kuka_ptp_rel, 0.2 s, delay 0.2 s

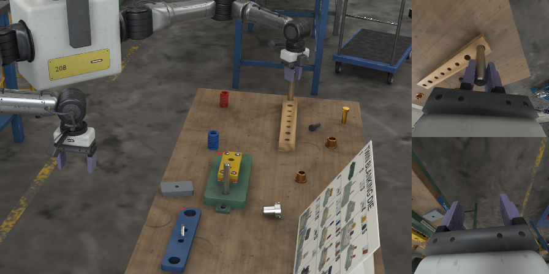R joints 95 44 -100 109 92 -83 -72, 494 -192 136, -1 0 -100, -68 -73 0, 72. L joints 94 100 -97 87 89 -87 -10, 317 710 128, 0 0 -100, -4 100 0, 22. Torso joints 318. Base. Camera 1833 -696 1003, -72 49 -49, 55 83 3

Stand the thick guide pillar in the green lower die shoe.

R: PTP_REL {A1 -0.05, A2 -0.06, A3 0.00, A4 0.11, A5 -0.01, A6 0.05, A7 0.17}
L: PTP_REL {A1 -0.61, A2 -1.89, A3 1.33, A4 4.77, A5 0.21, A6 -0.82, A7 6.64}
L: GRIP(0.0)
